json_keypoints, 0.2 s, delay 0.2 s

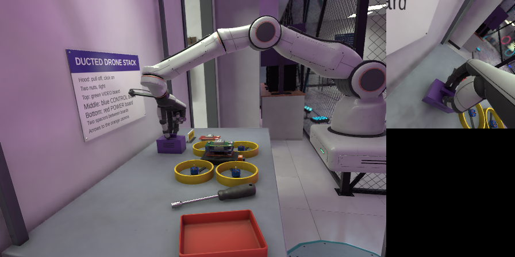R 779 -42 948, 0 -2 -100, -5 -100 2, 30, tips 21 40 176, 34 91 178, 9 90 178, -14 58 86, -31 57 77. Base. Camera 383 887 1215, 28 -93 -25, -96 -27 -8
{"arm": {"points": [778.6, -39.3, 1068.3, 779.9, -17.4, 947.8, 777.3, -66.9, 949.0], "thumb": [21.4, 39.7, 176.4], "index": [33.9, 90.8, 178.3], "middle": [8.9, 90.4, 177.8], "ring": [-13.8, 57.7, 86.4], "little": [-31.0, 57.2, 77.4]}, "base": [0.0, 0.0, 0.000]}

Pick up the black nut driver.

{"arm": {"points": [778.6, -38.2, 1086.2, 779.4, -14.9, 965.5, 777.6, -67.4, 966.8], "thumb": [21.4, 38.1, 176.6], "index": [34.0, 95.1, 178.3], "middle": [8.9, 95.6, 177.8], "ring": [-13.8, 55.7, 91.4], "little": [-30.3, 56.5, 83.4]}, "base": [0.1, -0.2, 0.000]}
